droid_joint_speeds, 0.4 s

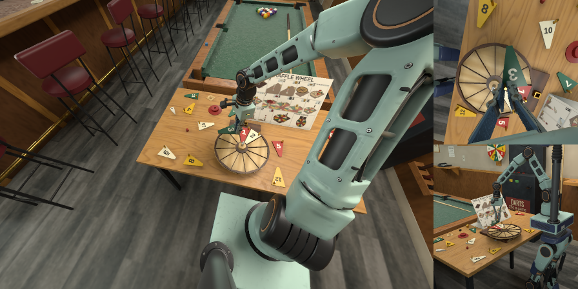R joints 14 34 42 115 147 -43 -75, 437 153 172, -1 1 -100, 84 55 0, 9. Torso joints 429. Base. Camera -14 151 750, 50 12 -86, 24 -97 0

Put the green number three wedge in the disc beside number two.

[0.81, 0.00, 0.19, 0.10, -0.10, -0.03, -0.68, 1.00, 0.000, 0.000, 0.000, 0.000]
